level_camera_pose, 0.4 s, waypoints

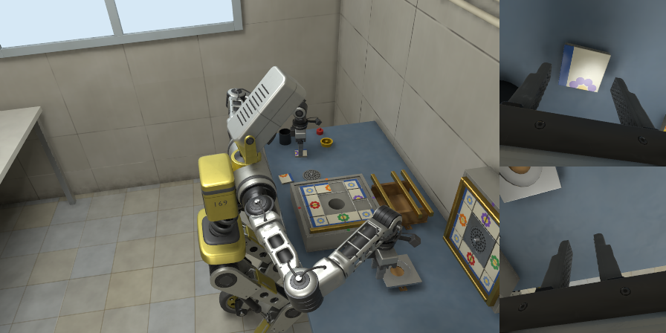R 300 998 765, 0 100 0, 11 0 -99, 28. L 154 1127 1582, 0 100 0, -6 0 -100, 74. Base. Camera 1161, -5 61 79, 100 8 0
R575750441500600500511500401028 L539782645500600500494500400074 B500500500

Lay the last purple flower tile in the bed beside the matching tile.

L539785645500600500494500400074
